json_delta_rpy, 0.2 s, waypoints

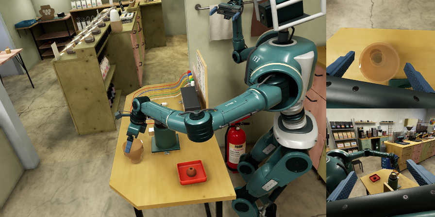R 306 -244 521, 19 98 -7, 96 -18 21, 110. L 615 333 117, 38 8 -92, 19 -98 0, 110. Base. Camera 87 1086 798, 36 -78 -51, -93 -35 -12

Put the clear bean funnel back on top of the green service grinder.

{"right": {"position": {"x": -0.1, "y": 0.1, "z": -0.6}, "rotation": {"roll": -0.1, "pitch": 0.0, "yaw": 0.0}}, "left": {"position": {"x": -0.9, "y": -1.1, "z": -19.0}, "rotation": {"roll": -0.2, "pitch": 0.2, "yaw": -0.5}}, "base": {"forward": -0.4, "left": -0.3, "turn_left": 0.0}}
